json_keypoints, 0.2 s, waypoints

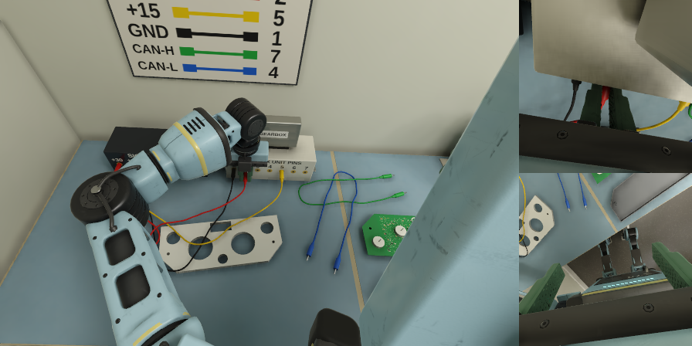R 364 28 439, 0 0 -100, 0 -100 0, 110. L 541 397 52, 1 -1 -100, 34 -94 1, 10. Base. Camera 118 225 662, 58 18 -79, 36 -93 5
{"right": {"points": [364.2, 28.4, 558.5, 364.3, 93.5, 438.5, 364.2, -36.5, 438.5]}, "left": {"points": [540.5, 398.5, 172.0, 546.4, 383.2, 52.1, 535.9, 411.7, 51.8]}, "base": [0.0, 0.0, 0.000]}

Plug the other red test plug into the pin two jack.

{"left": {"points": [546.3, 400.8, 172.0, 550.5, 390.5, 52.1, 543.6, 409.2, 51.9]}, "base": [0.0, -0.1, 0.000]}
